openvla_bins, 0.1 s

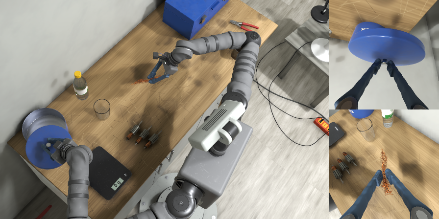R -63 -149 1789, -61 47 64, -27 -88 39, 9. L -499 149 1566, -70 -13 70, -54 73 -41, 20. Camera 1688, 10 -43 -90

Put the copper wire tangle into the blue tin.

114 137 119 127 130 131 9 133 140 122 128 128 128 0
